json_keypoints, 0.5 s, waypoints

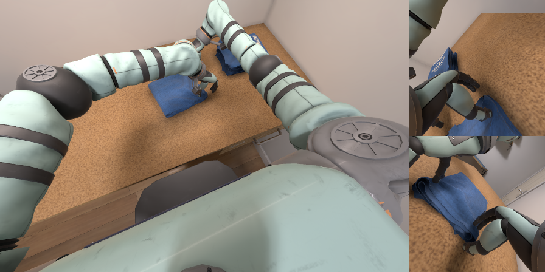R 603 -182 832, -2 13 -99, -15 98 13, 41, tips 12 12 104, 18 66 105, 3 66 105. L 464 -202 829, 0 9 -100, -13 99 9, 50, tips 12 -8 104, 18 -71 106, 4 -71 105. Base. Camera 138 -27 1302, 29 -18 -94, -38 -92 6
{"right": {"points": [605.8, -197.3, 950.7, 607.9, -212.3, 827.8, 598.7, -152.4, 835.6], "thumb": [12.5, 12.3, 104.3], "index": [18.1, 65.8, 105.2], "middle": [3.1, 66.1, 105.4]}, "left": {"points": [464.1, -212.6, 948.7, 458.8, -167.2, 832.3, 468.2, -236.7, 826.1], "thumb": [12.3, -7.9, 104.5], "index": [18.1, -70.9, 105.6], "middle": [3.6, -71.0, 105.2]}, "base": [0.0, 0.0, 0.000]}

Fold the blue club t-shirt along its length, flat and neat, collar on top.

{"right": {"points": [604.8, -194.9, 943.3, 607.1, -210.1, 820.4, 597.8, -149.9, 828.1], "thumb": [12.6, 12.6, 104.3], "index": [18.0, 65.2, 105.3], "middle": [3.2, 66.2, 105.4]}, "left": {"points": [463.4, -211.6, 941.3, 458.2, -166.0, 824.9, 467.7, -235.9, 818.6], "thumb": [12.4, -7.9, 104.4], "index": [18.0, -70.8, 105.6], "middle": [3.6, -70.9, 105.3]}, "base": [0.0, 0.2, 0.000]}
